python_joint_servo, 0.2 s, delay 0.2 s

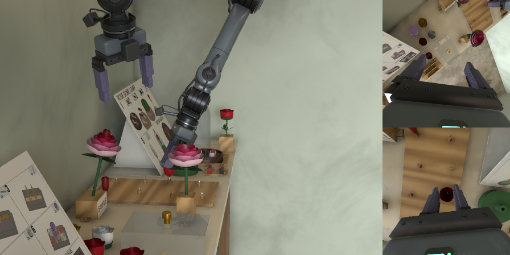R joints 28 65 -92 90 -1 -17 -105, 352 -391 79, 41 13 -90, 31 -95 1, 34. L joints 75 47 -88 127 -70 -9 -60, 351 107 382, 0 -32 -95, -72 -66 23, 94. Torso joints 685. Base. Camera 65 1270 565, 12 -97 -22, -99 -13 0
right.servo_j([0.492, 1.133, -1.613, 1.563, -0.024, -0.300, -1.830])
right.gripper.move(0.034)
left.servo_j([1.311, 0.826, -1.536, 2.220, -1.225, -0.161, -1.049])
left.gripper.move(0.094)
torso.move(0.685)
base.move(0.000, 0.000, 0.000)

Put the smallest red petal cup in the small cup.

right.servo_j([0.512, 1.230, -1.588, 1.864, -0.076, -0.501, -1.806])
right.gripper.move(0.030)
